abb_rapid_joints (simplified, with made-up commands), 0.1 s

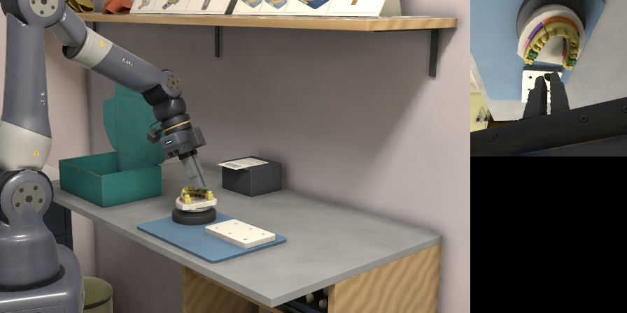R joints -22 14 104 -27 55 78, 442 62 99, 29 -29 -91, 67 74 -2, 8. Torso joints 478. Camera 72 -1333 480, 30 93 -22, 95 -31 0
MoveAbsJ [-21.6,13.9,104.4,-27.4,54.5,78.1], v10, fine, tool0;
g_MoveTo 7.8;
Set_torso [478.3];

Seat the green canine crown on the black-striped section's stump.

MoveAbsJ [-26.7,17.4,99.9,-26.9,58.0,83.6], v300, fine, tool0;
g_MoveTo 5.2;
